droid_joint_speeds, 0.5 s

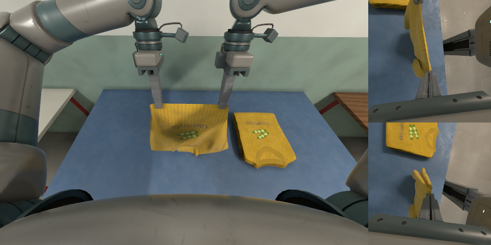R joints 125 33 -112 120 -49 78 -15, 416 -131 398, -28 1 -96, -96 0 28, 2. L joints 97 29 -76 118 120 -101 5, 417 87 399, -28 0 -96, -96 0 28, 4. Torso joints 803. Base. Head 0 56. Camera 128 0 715, 56 0 -83, 0 -100 0

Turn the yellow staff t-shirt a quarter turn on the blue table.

[0.01, 0.00, 0.00, 0.02, 0.00, -0.01, 0.01, 1.00, 0.01, 0.00, 0.00, 0.02, 0.01, 0.01, 0.02, 0.99, 0.000, -0.171, -0.006, -0.005, 0.00, 0.00]
